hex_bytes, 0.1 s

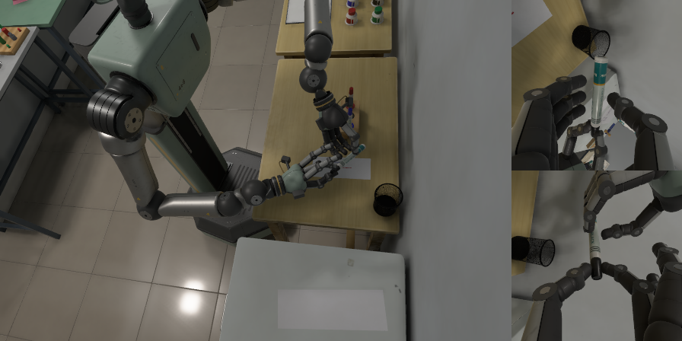R 41 931 453, 97 8 25, 2 -97 23, 9, tips 0 -15 144, 23 78 145, 0 12 146, -23 78 145. L 96 936 519, 37 69 -62, 58 -69 -43, 28, tips 0 23 145, 23 -22 147, 0 -22 147, -23 -22 147. Base. Camera 1180, -17 88 45, 98 19 0

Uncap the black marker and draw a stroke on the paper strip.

800800800800800800FFF8008008008008008008008008008008008007FE80282A800800800DBC8007ED800800811800800811800800811800800800800
